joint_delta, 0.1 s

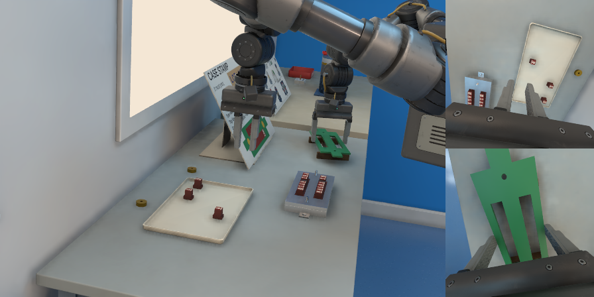R joints 101 40 -125 95 -62 6 17, 534 -349 42, 0 0 -100, 79 61 0, 91. L joints 120 41 -118 125 -71 14 103, 441 280 182, 0 -1 -100, 93 38 0, 23. Torso joints 765. Camera -222 1287 561, 55 -77 -31, -80 -60 7

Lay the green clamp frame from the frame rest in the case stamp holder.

R527504510519476514511494 L500500500501500500500500
